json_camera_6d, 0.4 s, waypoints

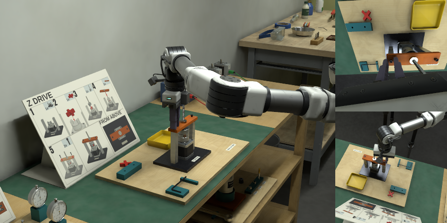R 23 41 1601, 0 93 36, 34 -33 88, 16. Base. Camera 761, 0 -94 -35
{"arm": {"position": [0.023, 0.041, 1.601], "rotation": [-0.940, -0.125, 0.316, 0.340, -0.333, 0.880], "gripper": 0.016}, "base": [0.000, 0.000, 0.000]}

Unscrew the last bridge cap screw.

{"arm": {"position": [0.022, 0.041, 1.601], "rotation": [-0.240, -0.351, 0.905, 0.971, -0.083, 0.225], "gripper": 0.016}, "base": [0.000, 0.000, 0.000]}
